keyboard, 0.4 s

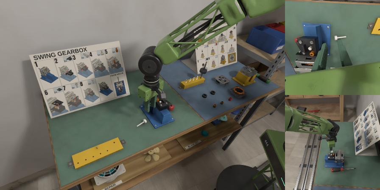R 80 577 545, 8 99 -7, -70 0 -72, 30. Base. Camera 680, 5 67 74, 100 -8 0

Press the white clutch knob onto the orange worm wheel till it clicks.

> a10 f25 s2 k1 q38 l3
